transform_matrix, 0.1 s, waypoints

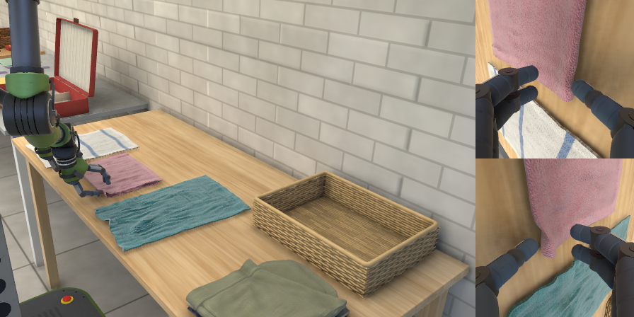R 257 -94 41, 70 0 -71, 71 0 70, 33, tips 0 -26 145, 12 24 146, -12 24 146. L 257 147 41, 71 0 -71, -71 0 -71, 34, tips 0 26 146, 12 -25 147, -12 -25 147. Base. Camera -275 -1472 777, 58 71 -41, 78 -63 2
right matrix: 0.006 0.711 0.703 0.257 1.000 -0.004 -0.004 -0.094 0.000 0.703 -0.711 0.041; gripper: 0.033; thumb: 0.000 -0.026 0.145; index: 0.012 0.024 0.146; middle: -0.012 0.024 0.146
left matrix: -0.001 -0.708 0.706 0.257 -1.000 0.002 0.001 0.147 -0.003 -0.706 -0.708 0.041; gripper: 0.034; thumb: 0.000 0.026 0.146; index: 0.012 -0.025 0.147; middle: -0.012 -0.025 0.147
base: 0.000 0.000 0.000

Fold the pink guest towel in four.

right matrix: 0.012 0.712 0.702 0.247 1.000 -0.011 -0.006 -0.094 0.004 0.702 -0.712 0.046; gripper: 0.032; middle: -0.012 0.025 0.147
left matrix: -0.001 -0.708 0.706 0.248 -1.000 0.002 0.001 0.147 -0.002 -0.706 -0.708 0.045; gripper: 0.032; index: 0.012 -0.024 0.147
